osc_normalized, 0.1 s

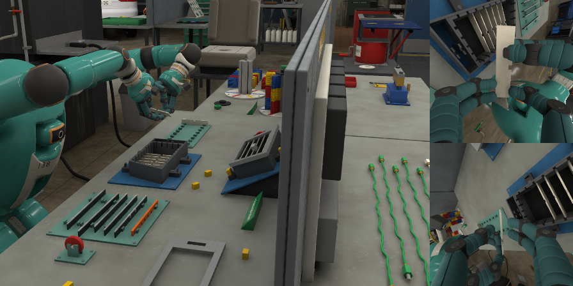R 485 79 161, 34 57 -75, -38 -65 -66, 21, tips 0 -20 146, 12 18 147, -12 18 147. L 440 117 147, -38 -62 -68, -36 -58 73, 17, tips 0 19 130, 12 -15 130, -12 -14 131. Base. Camera 972 -1312 554, -21 92 -32, 97 22 0

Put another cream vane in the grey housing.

[0.000, 0.000, 0.000, 0.000, 0.000, 0.000, 0.70, 0.000, 0.012, 0.000, 0.000, -0.016, 0.000, 0.000, -0.010, -0.003, 0.000, 0.000, 0.000, 0.000, 0.000, 0.000, 0.97, 0.000, 0.000, 0.000, 0.000, 0.000, 0.000, 0.000, 0.000, 0.000, 0.000, 0.000, 0.000]
